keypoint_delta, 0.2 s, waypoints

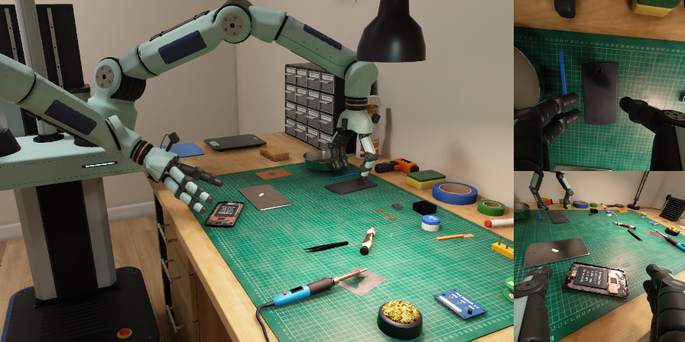R -127 396 1025, 86 50 -12, -9 -8 -99, 152, tips 0 -92 177, 15 90 178, -15 90 178. L 269 406 1208, -1 100 1, 51 2 -86, 67, tips 0 45 173, 15 -44 174, -15 -44 174. Camera 1214, -1 32 95, 100 2 0

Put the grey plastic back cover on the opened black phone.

R508510499501498500499499500t500500500i500500500m500500500 L500507501503501496498501504t500500500i500500500m500500500
